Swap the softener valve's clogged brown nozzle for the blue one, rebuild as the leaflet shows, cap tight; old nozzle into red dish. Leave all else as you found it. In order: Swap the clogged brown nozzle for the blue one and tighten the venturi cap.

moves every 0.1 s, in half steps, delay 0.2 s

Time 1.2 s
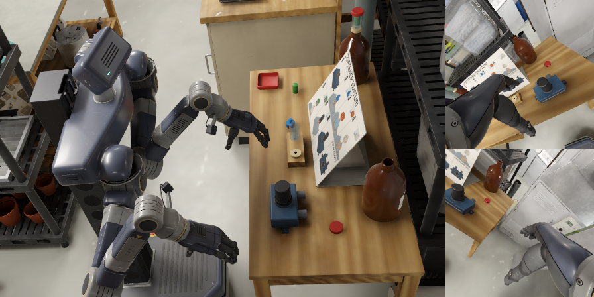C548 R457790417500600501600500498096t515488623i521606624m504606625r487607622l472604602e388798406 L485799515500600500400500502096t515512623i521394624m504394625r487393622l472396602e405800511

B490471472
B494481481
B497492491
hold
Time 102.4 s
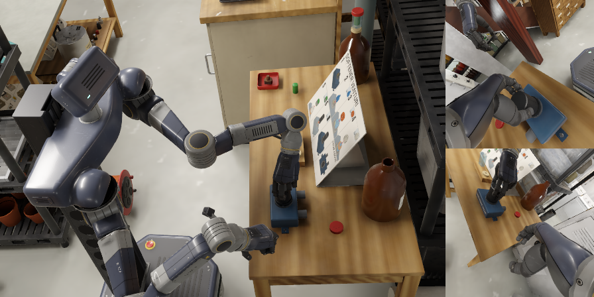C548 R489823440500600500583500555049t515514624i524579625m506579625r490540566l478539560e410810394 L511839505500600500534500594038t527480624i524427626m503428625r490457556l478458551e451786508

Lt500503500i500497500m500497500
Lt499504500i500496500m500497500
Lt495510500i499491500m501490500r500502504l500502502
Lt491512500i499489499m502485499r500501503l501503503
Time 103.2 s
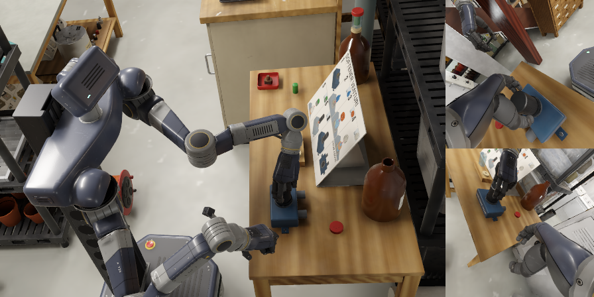C548 R489823440500600500583500555049t515514624i524579625m506579625r490540566l478539560e410810394 L511839505500600500535500594067t519494624i523413625m505411625r490459561l479461555e451786509

L498482502498496500500t498512500i500489500m500489500r500500502l500500502
L498466502500494500500i500490500
L496450503500490500500i500496500r500501501l501500502
L493442507500482498500r500501501e490464487
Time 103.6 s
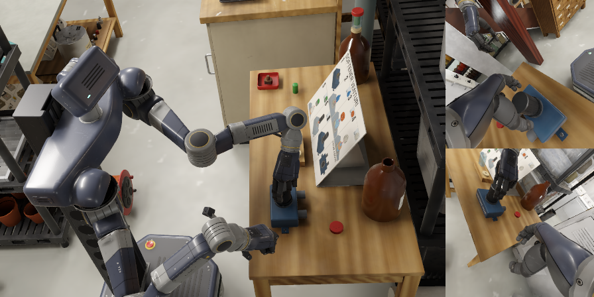C548 R489823440500600500583500555049t515514624i524579625m506579625r490540566l478539560e410810394 L511836506500600500533500594086t515504624i524403625m506403625r490459564l478461558e451786509

Re502500502 L490442516500476500500r500501501l500500501e486448486
L482448531500466500500e482438484
L474456546500458500500e473438482
L468464557500452500500e469436484
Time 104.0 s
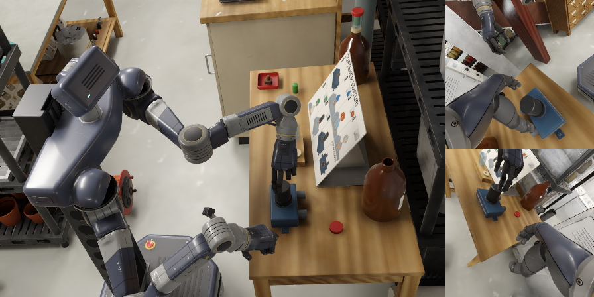C548 R489823440500600500583500555049t515514624i524579625m506579625r490540566l478539560e410810394 L509824508500600500519500598091t515506624i524401625m506401625r490460566l479461560e449778506

L465468562500448500500e468440487
L464470558500450502500e474476486
L467472553502454502500e480504485
L476480542502464500500e488514490
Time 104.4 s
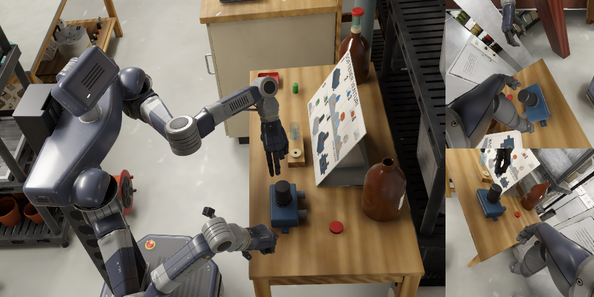C548 R489823440500600500583500555049t515514624i524579625m506579625r490540566l478539560e410810394 L502816521500600499477501597091t515506624i524401625m506401625r490460566l478461560e441763501

L486486526500478500500e495514493
L492492513500490500500
hold
hold
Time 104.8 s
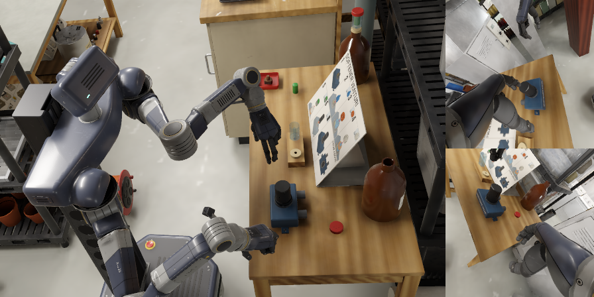C548 R489823440500600500583500555049t515514624i524579625m506579625r490540566l478539560e410810394 L498813527500600500459501591091t515506624i524401625m506401625r490460566l478461560e439765500

hold
hold
hold
hold
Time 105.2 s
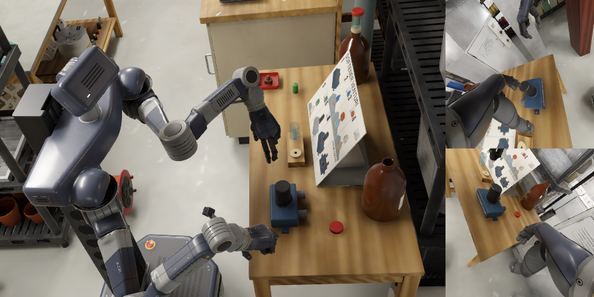C548 R489823440500600500583500555049t515514624i524579625m506579625r490540566l478539560e410810394 L498813527501600500459500591091t515506624i524401625m506401625r490460566l478461560e439765499

hold
hold
hold
hold
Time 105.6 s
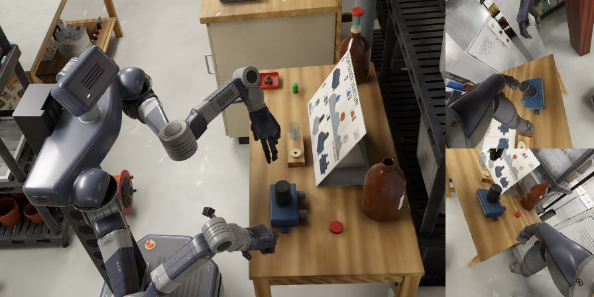C548 R489823440500600500583500555049t515514624i524579625m506579625r490540566l478539560e410810394 L498813527501600500459500591091t515506624i524401625m506401625r490460566l478461560e439765499

done
